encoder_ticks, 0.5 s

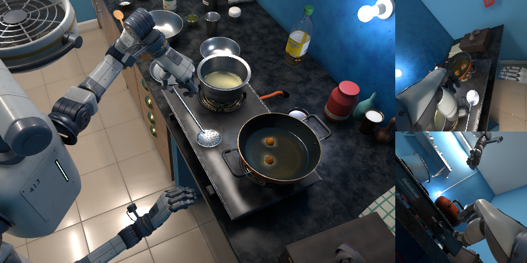R joints 16 6 -67 77 37 37 -41, 402 190 66, 78 60 -20, -4 36 93, 29, tips 15 25 124, 21 69 126, 4 69 125, -12 69 122, -27 71 109. L joints -2 88 58 117 97 -108 26, 310 348 352, 0 0 -100, -100 0 0, 14, tips 18 -26 106, 17 -68 107, 6 -43 74, -10 -40 66, -21 -39 60. Torso joints 558. Camera 578 -249 1049, -20 57 -80, 94 35 1
2229,2115,1290,2930,2473,2465,1582,29,15,25,124,21,69,126,4,69,125,-12,69,122,-27,71,109,2020,3044,2713,3381,3153,823,2349,14,18,-26,106,17,-68,107,6,-43,74,-10,-40,66,-21,-39,60,558

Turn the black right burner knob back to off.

2193,2068,1320,2908,2555,2412,1657,28,15,25,125,21,68,126,4,68,125,-12,69,122,-27,72,109,2020,3044,2713,3381,3153,823,2349,15,18,-26,106,17,-68,107,6,-43,75,-10,-40,66,-21,-38,60,558
